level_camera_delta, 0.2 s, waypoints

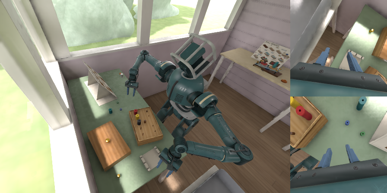R -68 828 862, -8 94 -32, -96 1 26, 45. L 161 790 228, -27 92 -28, -75 -1 67, 56. Base. Camera 949, 5 70 71, 100 -8 0

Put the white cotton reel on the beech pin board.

R483505550503502499500 L500500500500500500500 B500500500
